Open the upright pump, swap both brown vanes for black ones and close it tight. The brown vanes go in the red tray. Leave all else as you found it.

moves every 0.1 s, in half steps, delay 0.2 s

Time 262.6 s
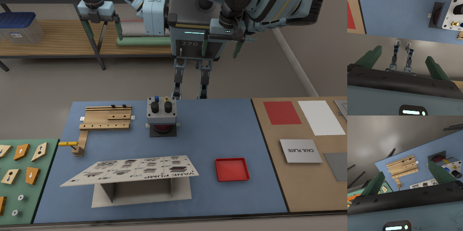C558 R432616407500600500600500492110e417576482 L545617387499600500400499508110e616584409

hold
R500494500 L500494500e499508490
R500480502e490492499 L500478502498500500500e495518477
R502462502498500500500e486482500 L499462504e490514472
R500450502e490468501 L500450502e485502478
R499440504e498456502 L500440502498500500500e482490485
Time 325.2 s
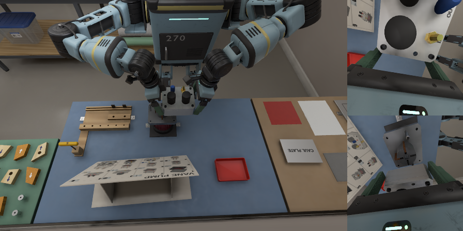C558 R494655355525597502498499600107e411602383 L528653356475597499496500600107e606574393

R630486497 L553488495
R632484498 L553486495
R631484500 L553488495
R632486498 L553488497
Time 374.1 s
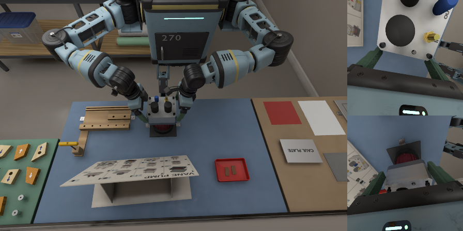C558 R471674357529596502496500600106e389616396 L505672358474596498493500600106e592605381

R522504505 L481504504
R522508505e503500496 L481506504
R522510505 L481510504
R520512505 L481512504
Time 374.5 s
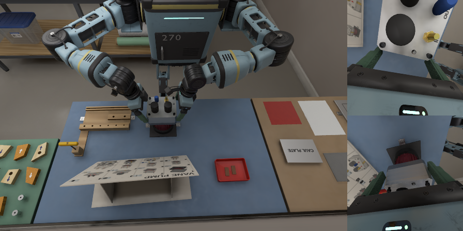C558 R471674357530595501496500600106e388616396 L505672358473596498493500600106e593605381

R520512505 L483512504
R520512505 L483510504499502504500
hold
hold
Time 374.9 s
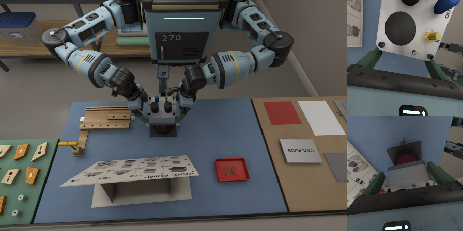C558 R471675357530595501495500600106e388616396 L505673358472596498492500600106e593606381

hold
R505504505501498494510 L495502503501502506510
R495500503 L507498505
R487490504 L515490506
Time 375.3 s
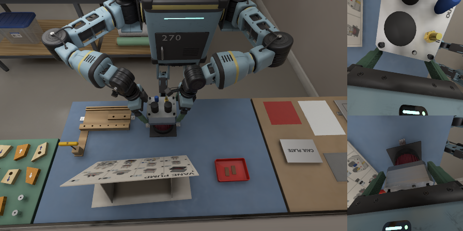C558 R471675357531595501495500600106e388616396 L505673358473596498492500600106e593606381

R482474502 L518476502
R486454500 L512458500
R496442499500500502500 L504444499
R506444499499502508500 L496444497499504494500
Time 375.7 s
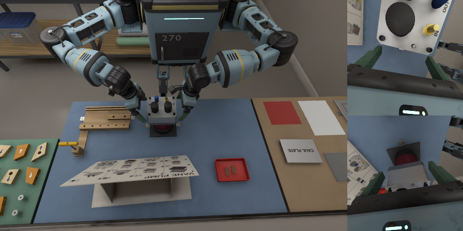C558 R468671357533594502495500600110e385615399 L508669359470596498493500600110e597604383

R516458500500506516500 L486456496500506488500
R524474499501510522500 L475474493501510480500
R529488498500512526500e553470453 L471490490502512474500
R525496497499510524500 L473500492501510478500
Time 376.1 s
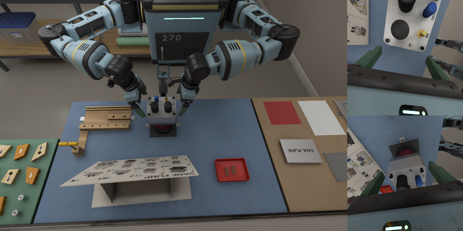C558 R470661357525597500498500600110e388611396 L506660358476597499496500600110e594599382

R516498498500508518500 L481500493498506484500
R510500499501504510500 L490500497499504492500
L496500499501502496500
hold
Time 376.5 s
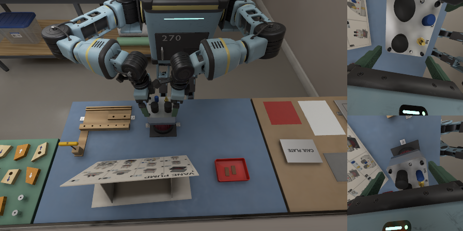C558 R475661357510600499504500600110e397606388 L501659357491600500503500600110e580596380

R500500500
hold
hold
R504506501500502500494 L504506503498502500494
R508512501 L507514505
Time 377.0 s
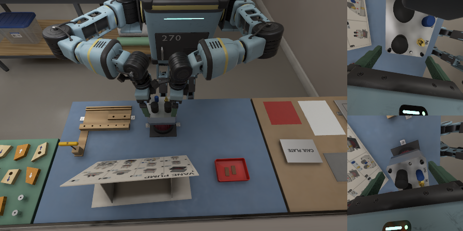C558 R475661357509600499504500600110e399606387 L501659357491600501503499600110e579596380

R510516501502502500500 L509520505498502502500
R510518501 L510520501
R509514507 L509514507500500500500
R504506513 L504506513
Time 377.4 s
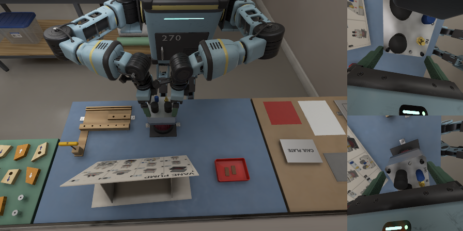C558 R476663357509600500506500600104e400607386 L502662358491600500504501600104e580597380

R480502511 L480498511
R458502508 L458496508
R460502495 L460496495
R484500482 L482498481
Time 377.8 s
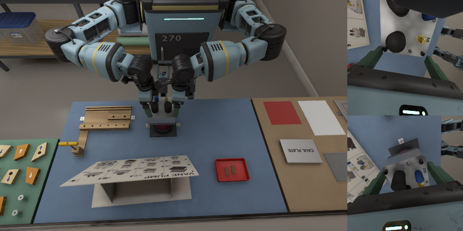C558 R475665358509600499506500600105e397608388 L502663358491600499504501600104e578597380

R523498479 L523502479
R552498489e542490471 L552506491e544494504
R545496508 L547504508
R517498524 L519502525
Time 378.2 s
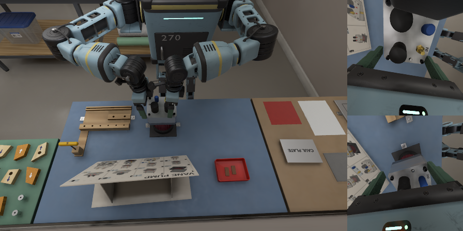C558 R474665356509600501505499600105e400608386 L500663357491600500504500600104e580598380

R474502525 L472498525
R446504511500500500500 L446494511
R452504496 L450494495
R483500477 L481496477
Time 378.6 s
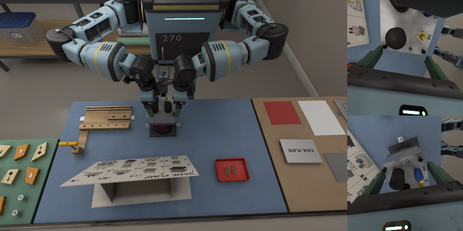C558 R478664358509600499505500600106e400607386 L504664358491600499503501600105e581596380

R526496473 L526502473
R552498487 L552506487
R544496506 L550508507
R515500524 L521504525
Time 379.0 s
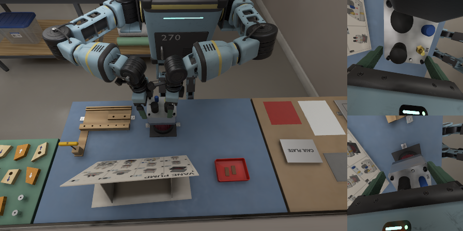C558 R473665356509600501505499600105e398608388 L498663357491600500504500600105e576597380

R476504527e473494519 L474498527
R448504513 L446494513
R452504496 L450494495
R483500477 L481496477
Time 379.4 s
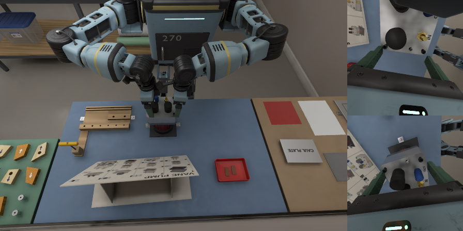C558 R476665358509600499505500600105e397607388 L502664358491600499503501600105e578597380

R526496473 L526500473
R552496487 L552506487
R544496506 L548506506
R517500524 L519504525
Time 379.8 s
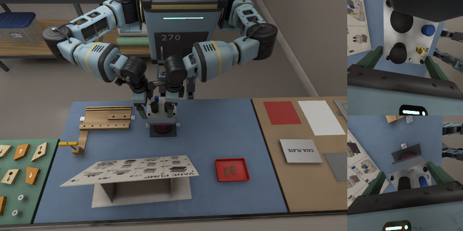C558 R475665356509600501505499600105e401608386 L500663357491600500504500600105e579598380

R474504527 L474500527
R448504513 L448494513
R452504496e473498521 L452494496
R483502477e500494500 L481496477
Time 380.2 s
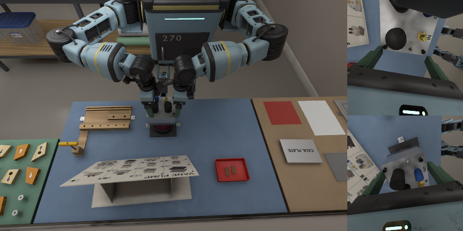C558 R478665358509600499505501600105e400608386 L504664358491600499503501600105e581597380

R524496473 L524502473
R552496487 L552508487
R546496506 L550508507
R519498525 L521504525
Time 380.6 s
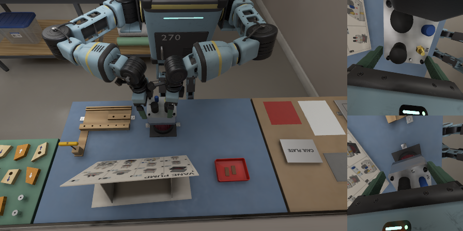C558 R473665356509600501505499600105e398608388 L498663357491600500504500600105e576598380

R474502527 L474498527
R446504513 L448494513
R450502495 L452494496
R481500477 L479496477
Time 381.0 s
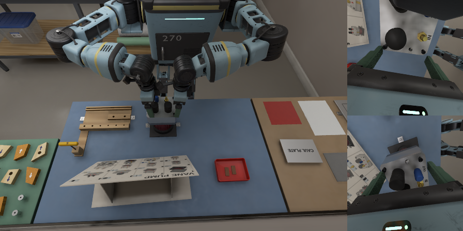C558 R478665358509600499504500600106e400608386 L504664358491600499503501600105e581597380

R524498473 L524502473
R552498487e542492471 L552506487
R546496506e527490481 L552506507
R519498525e500494500 L519502525e522486503
